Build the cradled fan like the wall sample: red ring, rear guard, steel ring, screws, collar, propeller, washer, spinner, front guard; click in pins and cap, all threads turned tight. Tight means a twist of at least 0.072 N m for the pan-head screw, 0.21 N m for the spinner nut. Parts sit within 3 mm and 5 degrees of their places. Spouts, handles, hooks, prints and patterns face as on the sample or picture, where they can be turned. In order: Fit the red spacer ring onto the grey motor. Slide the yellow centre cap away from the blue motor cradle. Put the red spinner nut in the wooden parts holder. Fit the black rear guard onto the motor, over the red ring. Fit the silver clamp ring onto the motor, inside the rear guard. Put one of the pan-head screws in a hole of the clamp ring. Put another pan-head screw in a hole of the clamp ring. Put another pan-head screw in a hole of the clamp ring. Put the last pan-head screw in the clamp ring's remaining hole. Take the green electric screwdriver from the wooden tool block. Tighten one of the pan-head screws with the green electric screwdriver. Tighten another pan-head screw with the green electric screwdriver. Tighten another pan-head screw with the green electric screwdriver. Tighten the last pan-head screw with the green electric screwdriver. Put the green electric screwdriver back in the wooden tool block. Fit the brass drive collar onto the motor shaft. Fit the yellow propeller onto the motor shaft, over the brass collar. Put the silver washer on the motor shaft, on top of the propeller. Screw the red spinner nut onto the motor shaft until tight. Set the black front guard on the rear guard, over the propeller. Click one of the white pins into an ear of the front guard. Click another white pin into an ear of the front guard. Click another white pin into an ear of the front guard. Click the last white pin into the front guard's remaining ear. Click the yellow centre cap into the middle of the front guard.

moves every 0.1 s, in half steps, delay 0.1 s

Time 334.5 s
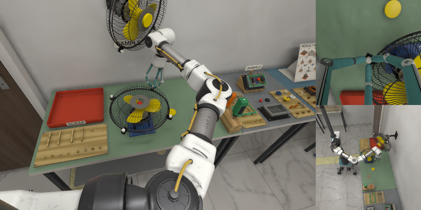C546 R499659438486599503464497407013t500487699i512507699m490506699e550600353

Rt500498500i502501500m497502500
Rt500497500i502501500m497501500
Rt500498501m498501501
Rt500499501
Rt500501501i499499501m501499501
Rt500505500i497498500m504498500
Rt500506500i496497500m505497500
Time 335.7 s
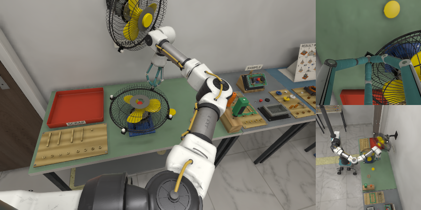C546 R500658438486599503464497407003t500493700i508505699m493504700e550599353

R499498496500500498500i496497500
R497498495502500493500t500504499i497498499m504497498
R493500496507500486500t500507497i494496497m508495496
R493504496
R493508498
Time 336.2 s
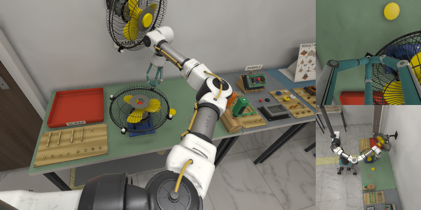C546 R500658438490599504464500407000t500496700i506504700m495503700e550599353

R496512501
R499516504t500507498
R499520504t500511497i490494496m512492495
R499524504t500512496i488493495m513491494
R499526502t500513495i487492494m515491493
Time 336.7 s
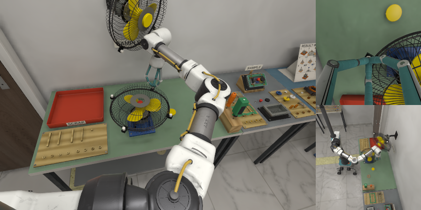C546 R499660439492599506464503407000t500496700i505503699m496503700e549599354

R498528499t500514495i486492494m516490493
R497526497t500515494i485491493m517489492
R497524497t500515494i484490492m519488491
Rt500516493i482489491m520487490
Rt500516494i481488491m521486490
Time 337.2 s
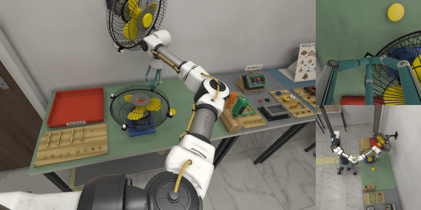C546 R499663440492599507464503407000t500498699i505504699m496504700e549601354

Rt500517493i480487490m523485488
Rt500519493i479487490m524485488
Rt500520492i478486489m525484487
Rt500521491i477485488m527483486
Rt500522490i475484487m528482484
